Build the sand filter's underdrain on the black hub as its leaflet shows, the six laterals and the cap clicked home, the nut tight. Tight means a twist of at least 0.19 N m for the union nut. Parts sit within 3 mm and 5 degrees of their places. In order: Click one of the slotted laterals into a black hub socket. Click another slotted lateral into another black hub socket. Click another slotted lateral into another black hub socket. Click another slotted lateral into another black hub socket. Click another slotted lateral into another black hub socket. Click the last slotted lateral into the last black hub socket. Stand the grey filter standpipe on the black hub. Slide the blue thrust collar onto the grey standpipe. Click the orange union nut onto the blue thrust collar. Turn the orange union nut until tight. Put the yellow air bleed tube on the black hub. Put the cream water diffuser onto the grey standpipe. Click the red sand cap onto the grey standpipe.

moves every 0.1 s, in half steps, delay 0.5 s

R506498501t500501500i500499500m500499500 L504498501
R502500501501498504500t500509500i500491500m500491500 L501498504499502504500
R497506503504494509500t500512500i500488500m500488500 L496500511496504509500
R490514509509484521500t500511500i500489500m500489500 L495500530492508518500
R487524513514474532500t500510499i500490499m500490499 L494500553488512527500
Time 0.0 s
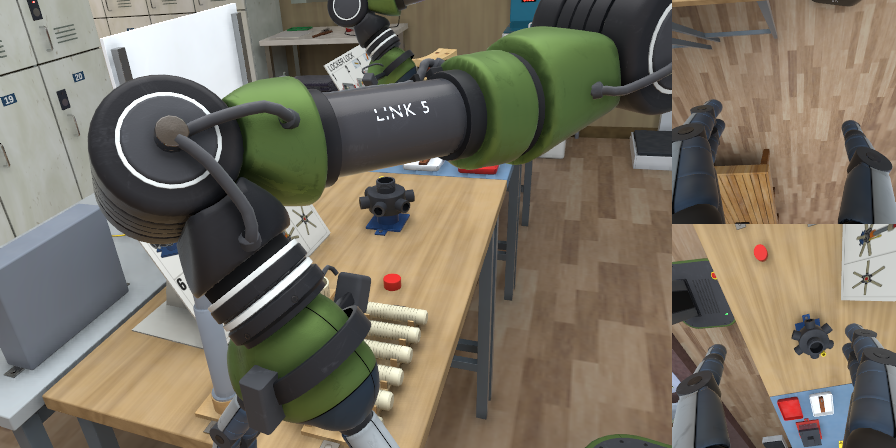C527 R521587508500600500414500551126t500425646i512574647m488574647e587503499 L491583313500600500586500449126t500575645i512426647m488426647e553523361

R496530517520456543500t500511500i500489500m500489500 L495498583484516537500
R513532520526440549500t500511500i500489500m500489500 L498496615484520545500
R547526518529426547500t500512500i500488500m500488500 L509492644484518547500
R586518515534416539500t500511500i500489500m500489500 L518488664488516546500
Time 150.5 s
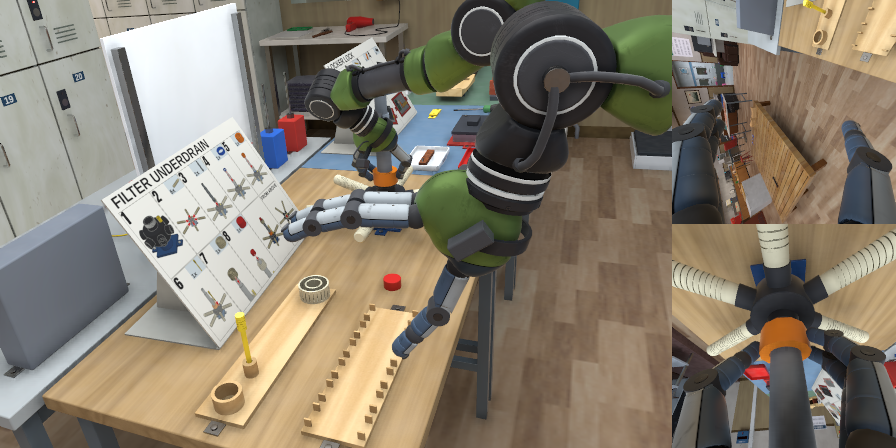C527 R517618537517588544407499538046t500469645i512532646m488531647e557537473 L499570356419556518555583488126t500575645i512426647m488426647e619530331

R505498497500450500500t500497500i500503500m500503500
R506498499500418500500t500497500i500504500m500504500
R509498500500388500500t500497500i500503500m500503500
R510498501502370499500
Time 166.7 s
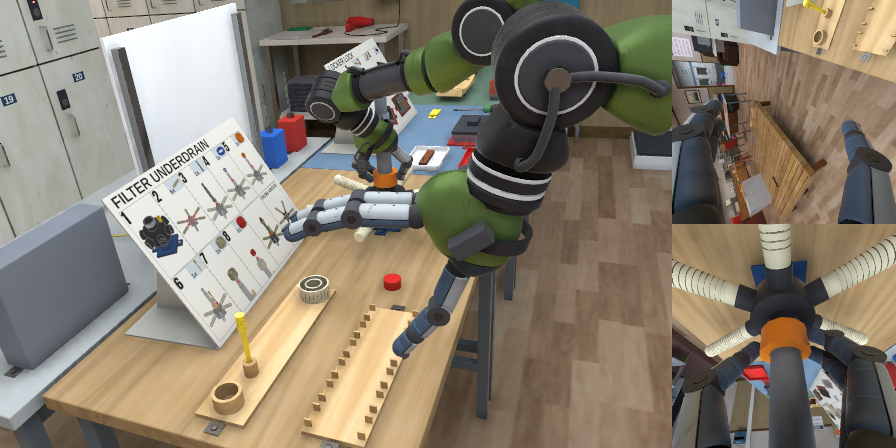C527 R517619537516588545406499535049t500467645i512533646m488532646e557537473 L499570356419556518555583488126t500575645i512426647m488426647e619530331

R508496502503356501500
R508496502503362501500t500499501
R506496503504370502500
R505494504504382502500
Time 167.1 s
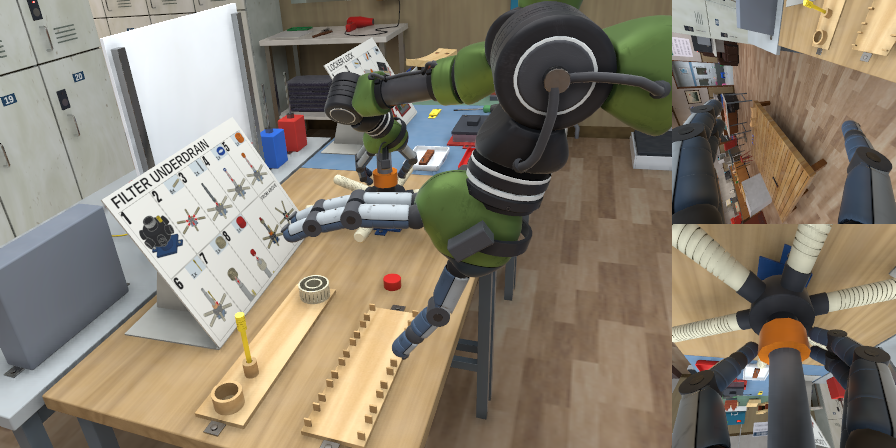C527 R517619537494589546400498491055t500463645i512535646m488535646e568543465 L499570356419556518555583488126t500575645i512426647m488426647e619530331

R504494507506396503500
R503494510506408503500
R501496511505416504500
R501496511504426502500
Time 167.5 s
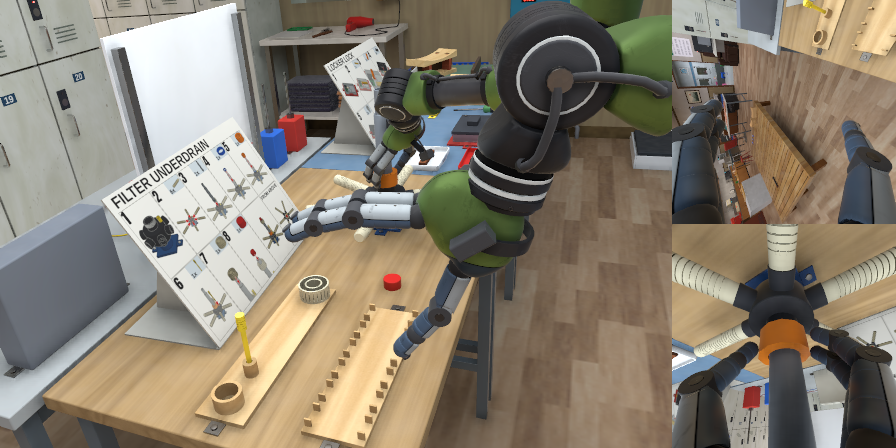C527 R518620537464589527435497424057t500462645i512537646m488537646e586547453 L499570356419556518555583488126t500575645i512426647m488426647e619530331

R500496509504436502500
R501496506504454502500
hold
hold
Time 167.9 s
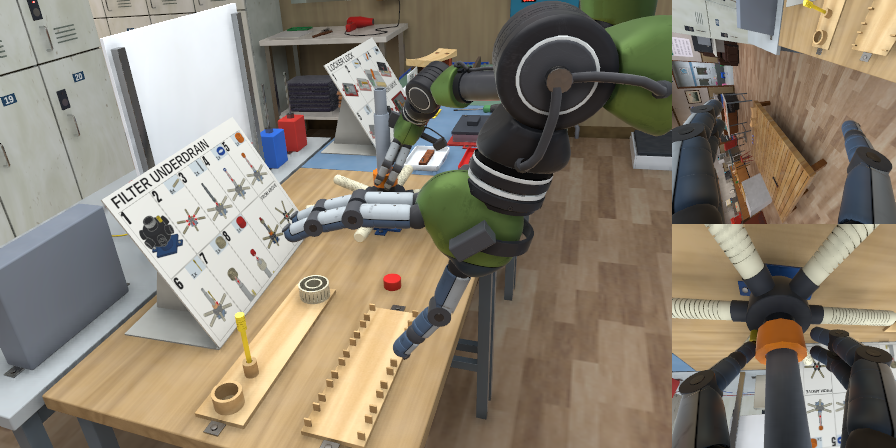C527 R517619537454589503488497401058t500462646i512537646m488537646e590547450 L499570356419556518555583488126t500575645i512426647m488426647e619530331

hold
hold
hold
R499498498500502500500t500504500i500496500m500496500
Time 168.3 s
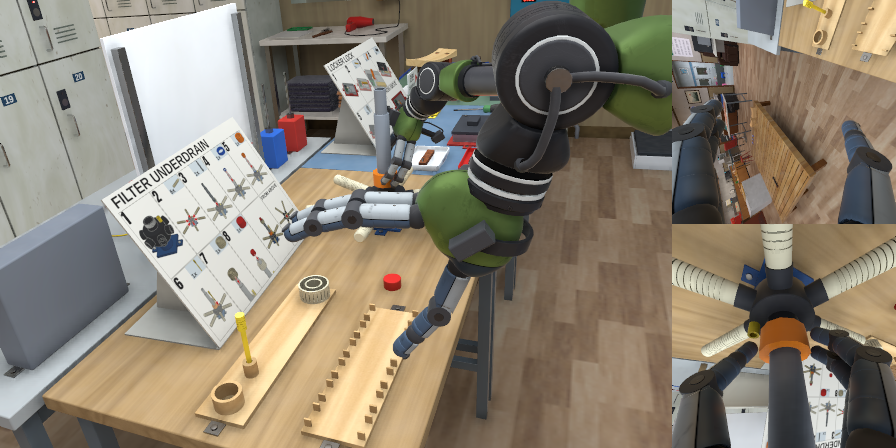C527 R518619538454588489520499402058t500462646i512537646m488537646e588547454 L499570356419556518555583488126t500575645i512426647m488426647e619530331

Rt500505500i500495500m500495500
R501498497500504500500t500505500
R502498499500504500500t500505500i500495500m500495500
R502498499500506500500t500502500i500501500m500495500
R502498499500510500500i500500501m500500501
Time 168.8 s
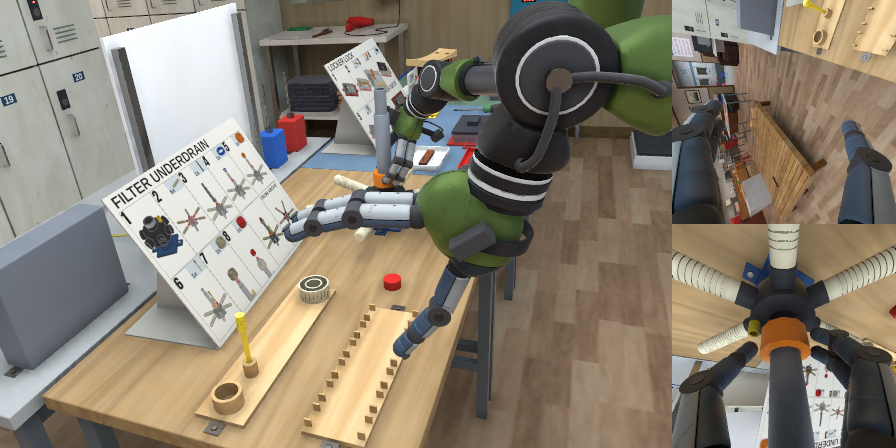C527 R518619538454588488523499403058t500462646i512537646m488537646e588547455 L499570356419556518555583488126t500575645i512426647m488426647e619530331

R502500496500526500500t500508498i500494499m500495499
R501500495500542500500t500516496i500488498m500489498
R501500495500560500500t500521494i500484497m500484496
R502500492500572500500
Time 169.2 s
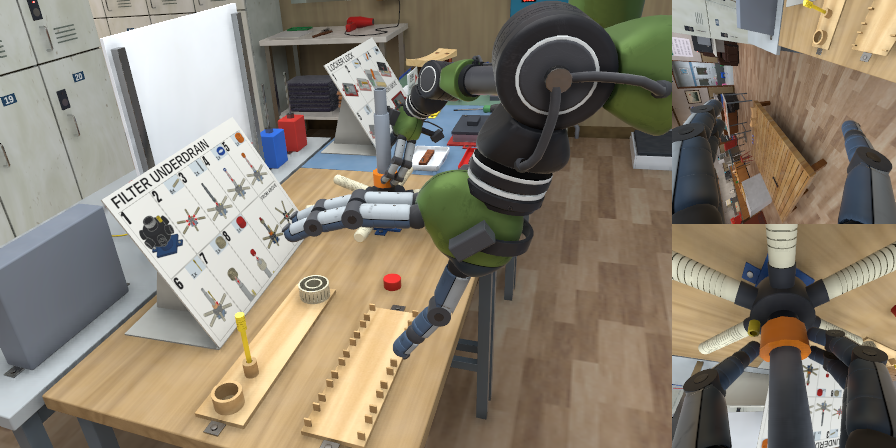C527 R517619538454588489522499402049t500466646i512533646m488532646e588547455 L499570356419556518555583488126t500575645i512426647m488426647e619530331

R502500492500582500500t500521494i500485497m500484496
R502500492502594499500m500485496
R500500493502604499500
R500498493503610498500
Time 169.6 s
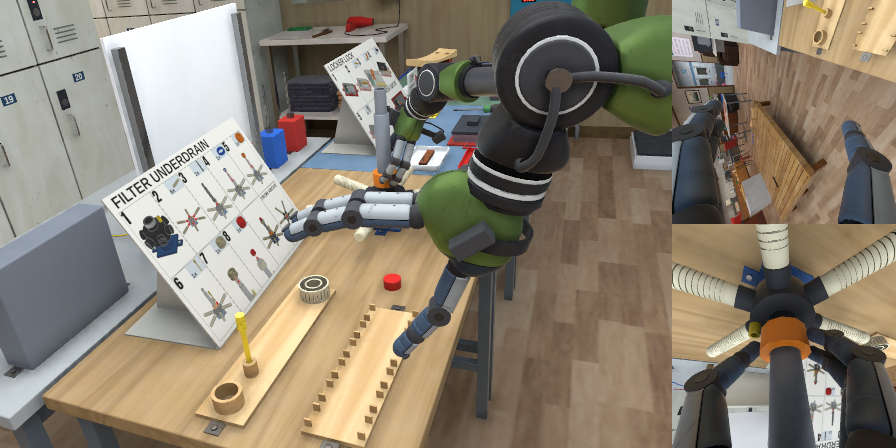C527 R517619538453588494510499401047t500468645i512532646m488531647e589547453 L499570356419556518555583488126t500575645i512426647m488426647e619530331

R500498493503612498500
R499498494502614499500
R499498494502614499500
R497498495502612499500
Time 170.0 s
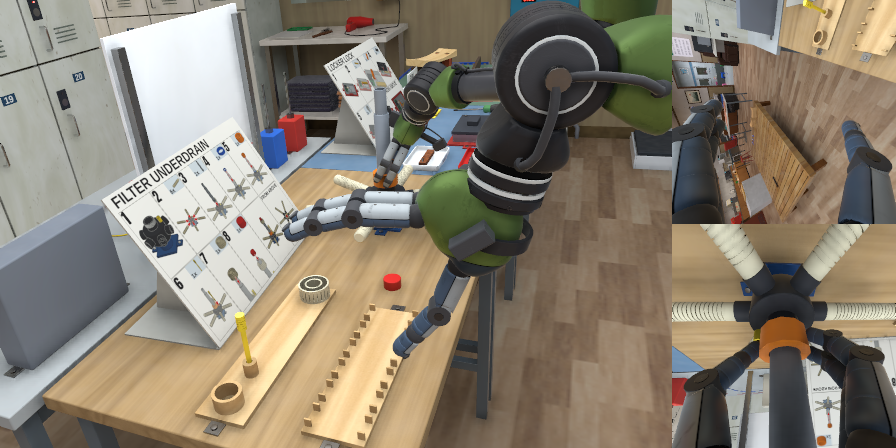C527 R517619538455588513469498405045t500468645i512531646m488530646e590547450 L499570356419556518555583488126t500575645i512426647m488426647e619530331

R497498495501612497500
R495498496499610498500
R495498496499602498500
R495498496499584498500
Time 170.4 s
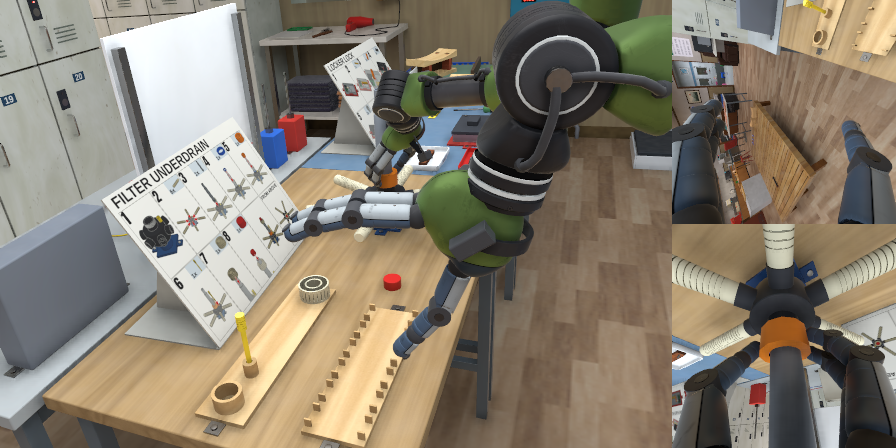C527 R517619538470588537420498440045t500468645i512531647m488530646e585546454 L499570356419556518555583488126t500575645i512426647m488426647e619530331

R498496497499560498500
hold
R501496497497516499500
hold
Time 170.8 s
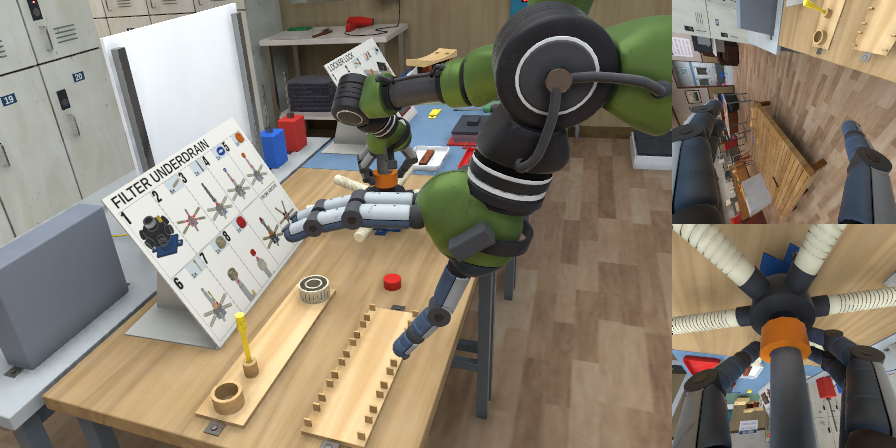C527 R517619537497588548400498498045t500468645i512531647m488530646e569543464 L499570356419556518555583488126t500575645i512426647m488426647e619530331

hold
R502498496500500500500
hold
Rt500512497i500490498m500490498
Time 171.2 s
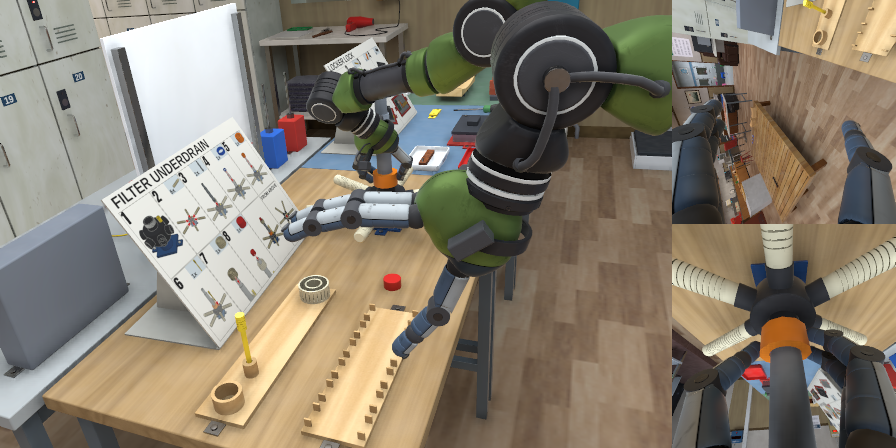C527 R517619537516588545407499536045t500468645i512531647m488530646e557538473 L499570356419556518555583487126t500575645i512426647m488426647e619530331

R501498497500498500500t500502500i500498500m500498500
R501498497500494500500t500499500i500501500m500501500
R501498497500486500500t500497500i500502500m500502500
R502498496500468500500t500497500i500503500m500503500
R503498498500440500500t500496500i500504500m500504500
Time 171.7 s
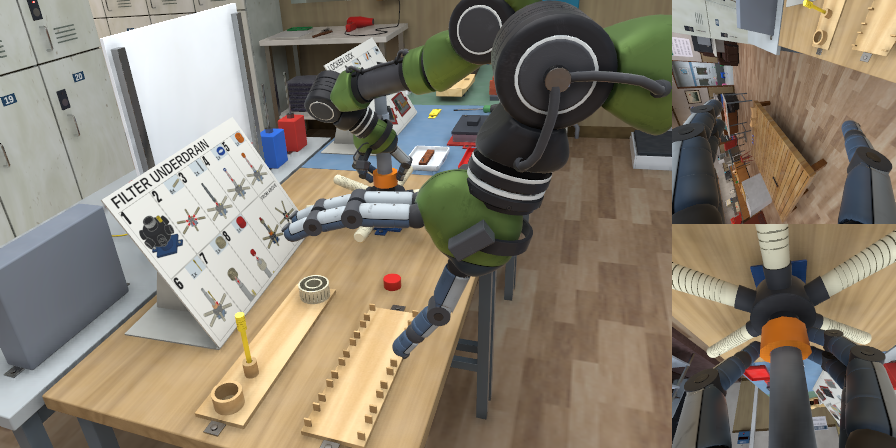C527 R517619537517588544408499538045t500469645i512532647m488531646e557537473 L499570356419556518555583488126t500575645i512426647m488426647e619530331

R507498501500408500500i500503500
R510498501500382500500
R512496500502366499500
R510496501503358501500
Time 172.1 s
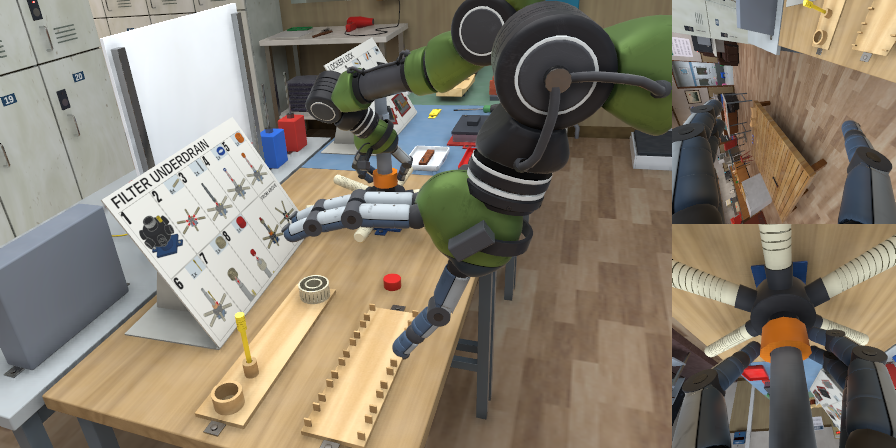C527 R517619537515588545406499534050t500466645i512534647m488533647e557537473 L499570356419556518555583488126t500575645i512426647m488426647e619530331

R509496504504358500500
R506496503503364501500
R506496503504372502500
R505494504504386502500
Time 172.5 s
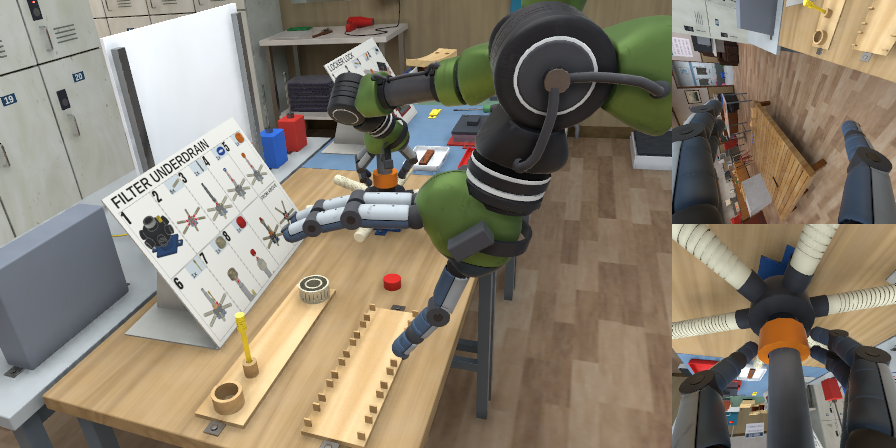C527 R517620538492589545401498485057t500463645i512537647m488536647e569543464 L499570356419556518555583488126t500575645i512426647m488426647e619530331

R504494507505400504500
R501494511505412504500
R503494510506420503500
R501496511506428503500
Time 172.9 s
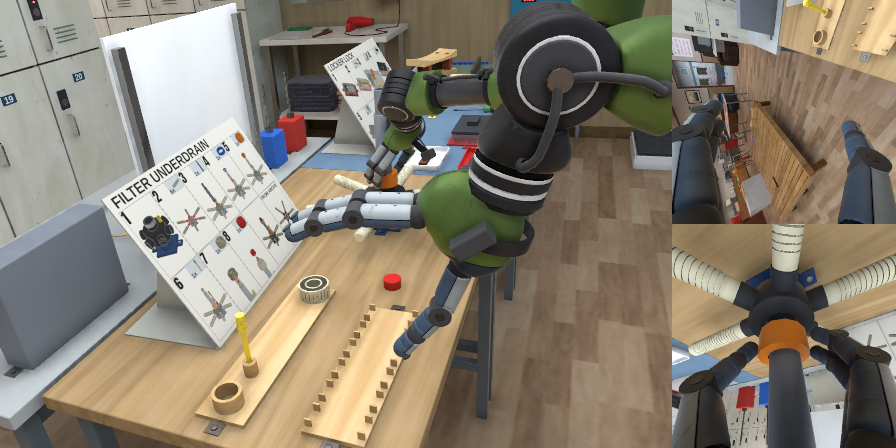C527 R517620537463589526439497421057t500463645i512537647m488536647e587547453 L499570356419556518555583488126t500575645i512426647m488426647e619530331

R500496509504440502500
R501496506504462502500
hold
hold
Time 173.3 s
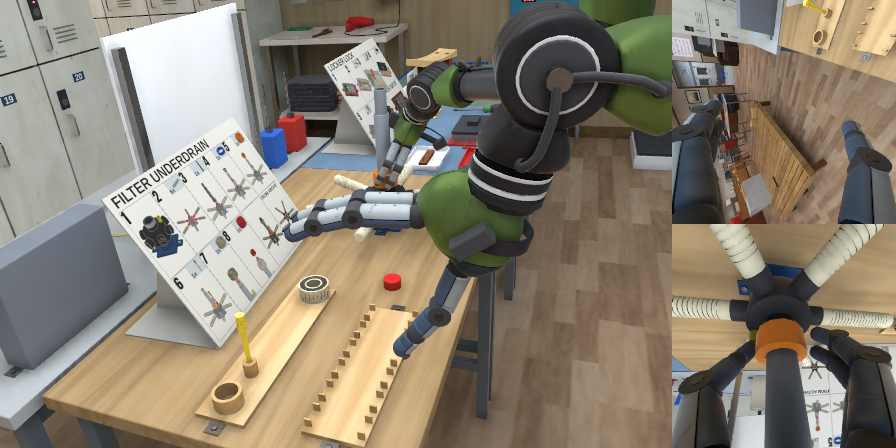C527 R517620537454589501490497401058t500462645i512537647m488536647e590547451 L499570356419556518555583488126t500575645i512426647m488426647e619530331

R501498497
hold
hold
Rt500505500i500495500m500495500
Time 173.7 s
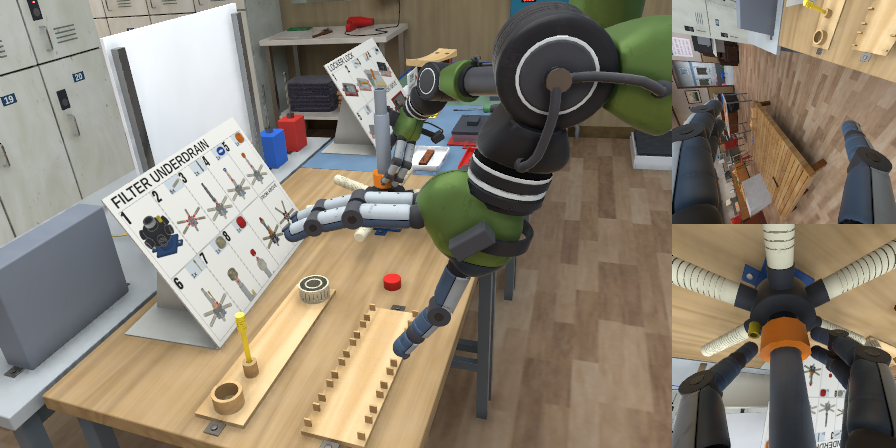C527 R517619538454588489521499402057t500462645i512537647m488536647e588547454 L499570356419556518555583488126t500575645i512426647m488426647e619530331

hold
R502500499500502500500t500505500i500495500m500495500
R502500499500504500500t500505500i500495500m500495500
R502498499500506500500t500500501i500499500m500495500
R501498497500510500500t500506499i500495499m500495499
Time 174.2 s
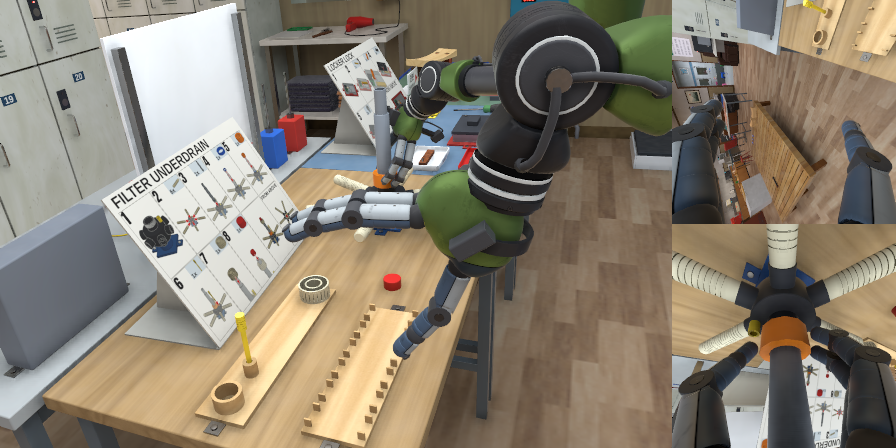C527 R517619538454588489522500402057t500462645i512537647m488536647e588547455 L499570356419556518555583488126t500575645i512426647m488426647e619530331

R501500497500526500500t500514496i500489497m500490497
R501500497499544498500t500521493i500484496m500485496
R501500495499560498500t500520494
R502498492500572500500i500484497m500485497
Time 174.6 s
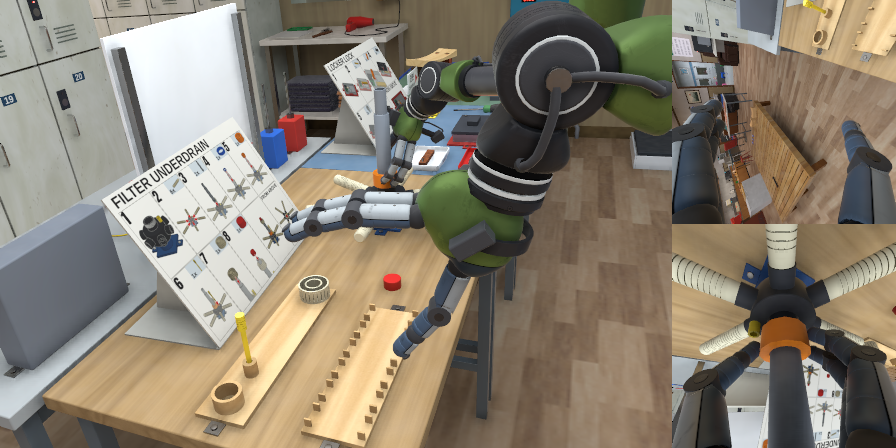C527 R518619538454588490521499402048t500467645i512533647m488532647e588547455 L499570356419556518555583488126t500575645i512426647m488426647e619530331

R502498492501582502500
R500500493501592502500t500520495
R500498493503602501500
R500498493502608499500
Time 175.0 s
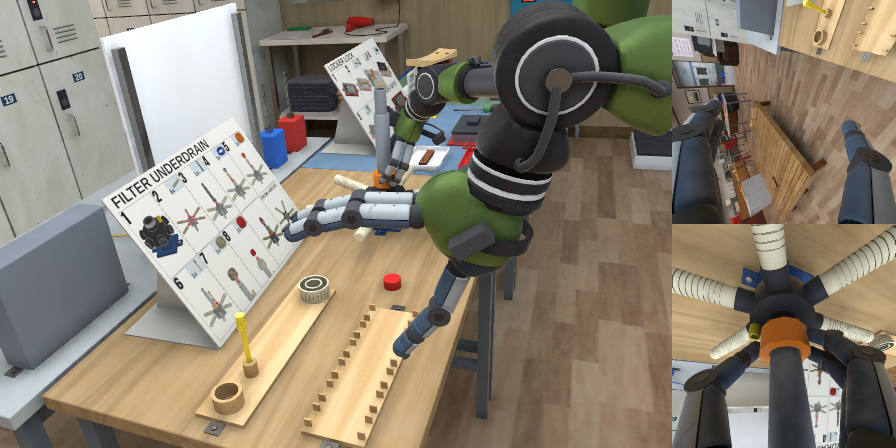C527 R517619538453588496506499400045t500469645i512531646m488530646e589547453 L499570356419556518555583488126t500575645i512426647m488426647e619530331

R499498494503612498500
R499498494502614499500
R497498495502612499500
R497498495501612497500
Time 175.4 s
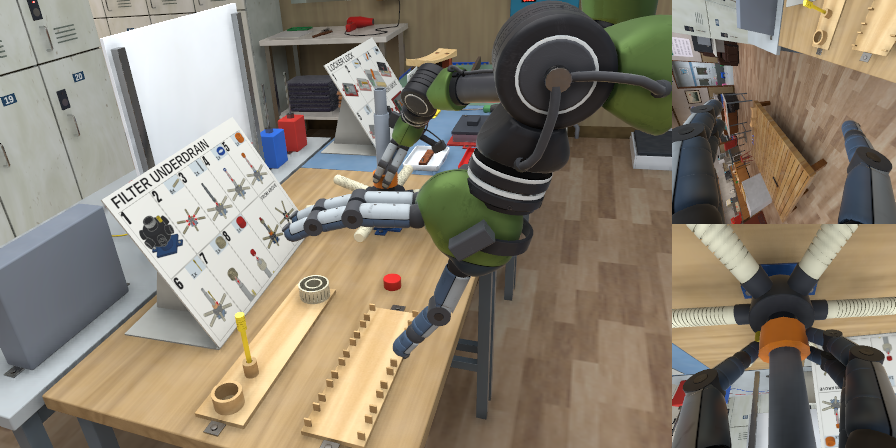C527 R517619538456588516462498408045t500468645i512531646m488529646e590547450 L499570356419556518555583488126t500575645i512426647m488426647e619530331

R495498496499612498500
R495498496499610498500
R495498496499602498500
R498498497499582498500
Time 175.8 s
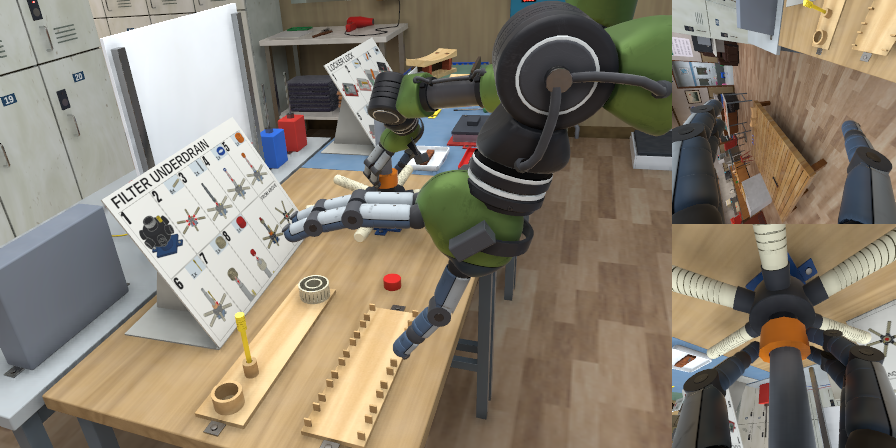C527 R517620538473588539416498446045t500468645i512531647m488530647e585546454 L499570356419556518555583488126t500575645i512426647m488426647e619530331

R498498497499560498500
R501496497
hold
R502498496498506501500
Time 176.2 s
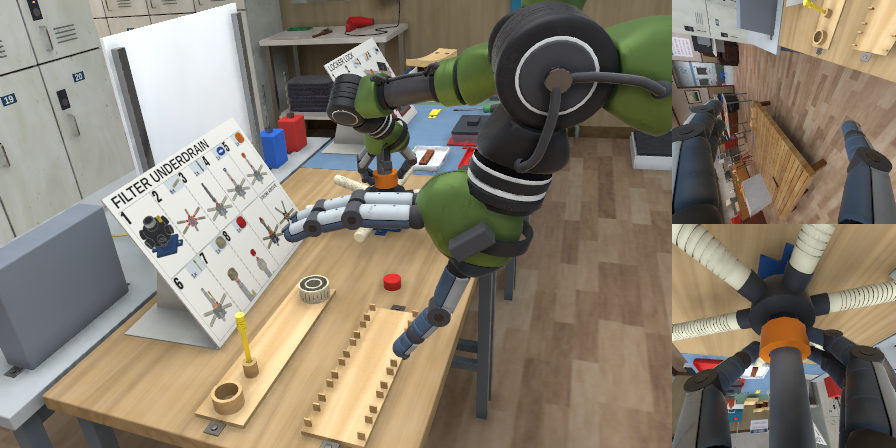C527 R517620537501588548400498505045t500468645i512531647m488530647e569543464 L499570356419556518555583488126t500575645i512426647m488426647e619530331

hold
hold
hold
R501498497499498498500t500512497i500490498m500490498
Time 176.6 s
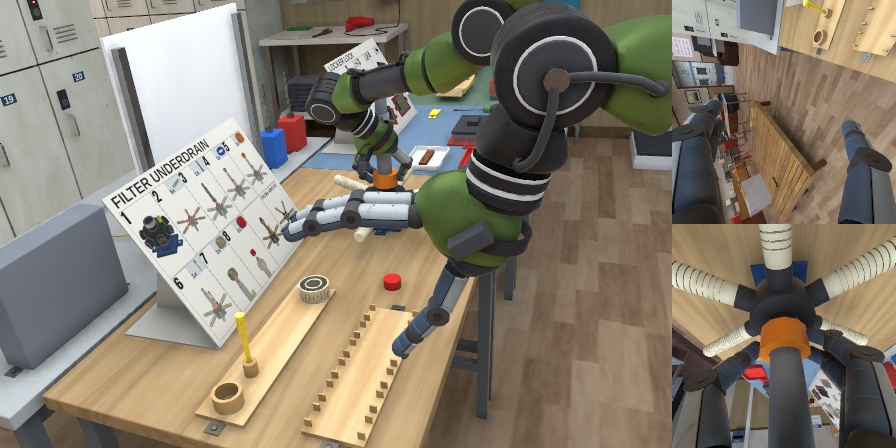C527 R517620537516588545407499536045t500469645i512531647m488530647e557538472 L499570356419556518555583488126t500575645i512426647m488426647e619530331

R501498497499496498500t500502500i500498500m500498500
R502498496500488500500t500499500i500501500m500501500
R502498496500478500500t500498500i500502500m500502500
R505498497500450500500t500497500i500503500m500504500
R506498499500420500500t500495500i500504500m500505500
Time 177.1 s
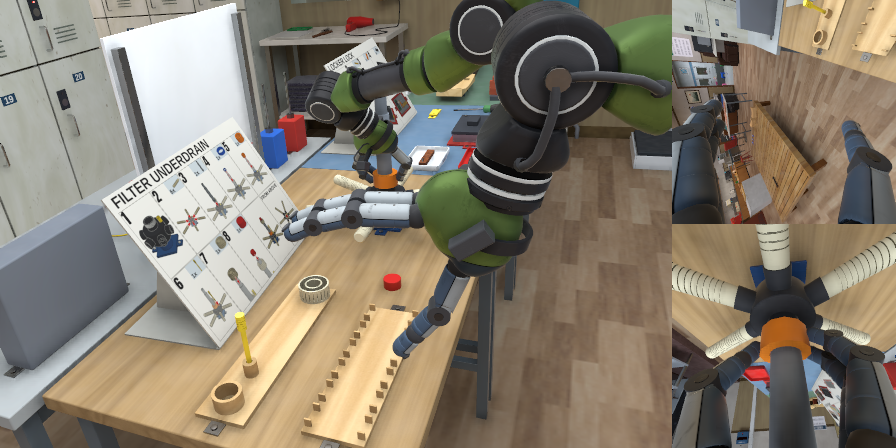C527 R517620537517588544407499538045t500469645i512531647m488530647e557537473 L499570356419556518555583488126t500575645i512426647m488426647e619530331

R509498500500390500500m500505500
R510498501503370501500i500502500m500503500
R511496503503360501500
R509496504503356501500
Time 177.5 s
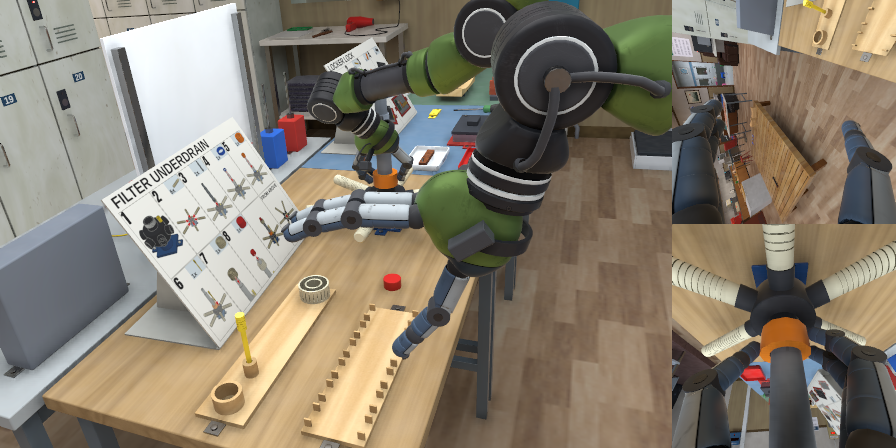C527 R517620537514588545405499530050t500466645i512534647m488533647e558538472 L499570356419556518555583488126t500575645i512426647m488426647e619530331

R509494504503362501500
R506496503503368501500
R505494504505382501500
R502494508506398503500
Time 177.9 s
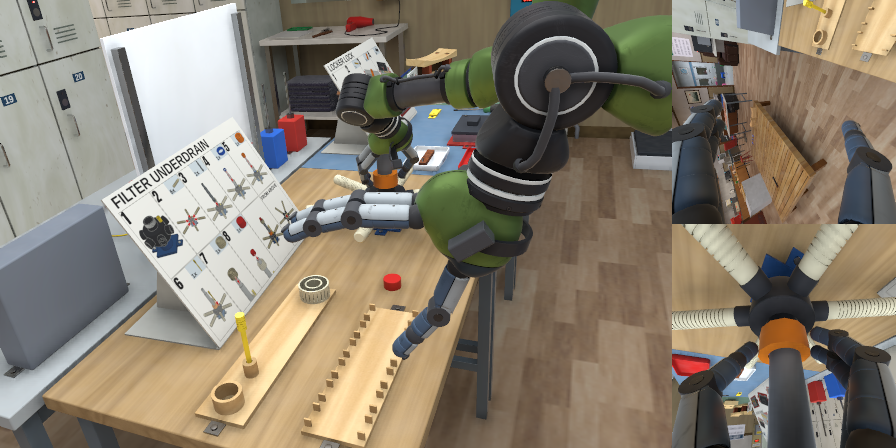C527 R517620537486589544404498472058t500462645i512537647m488537647e573544462 L499570356419556518555583488126t500575645i512426647m488426647e619530331

R503494510505410504500
R503496510505418504500
R501496511504426502500
R500494509504438502500
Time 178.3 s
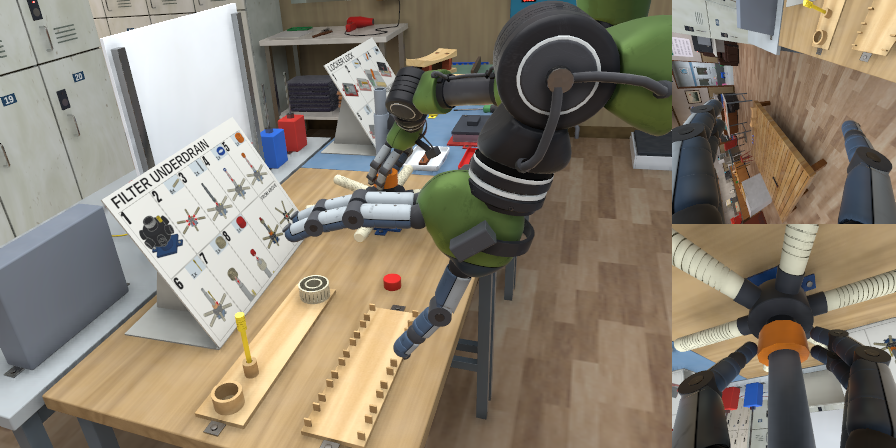C527 R518620537460589520449497414058t500462645i512537647m488537647e588547452 L499570356419556518555583488126t500575645i512426647m488426647e619530331

R499496507504458502500
hold
R500498500
hold
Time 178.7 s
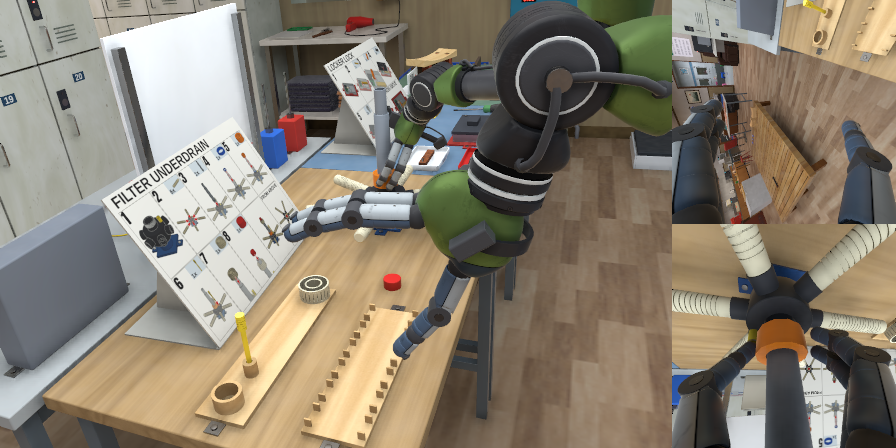C527 R518620537453588498498497400058t500462645i512537647m488537647e590547451 L499570356419556518555583488126t500575645i512426647m488426647e619530331

hold
hold
Rt500505501i500495500m500495500
hold
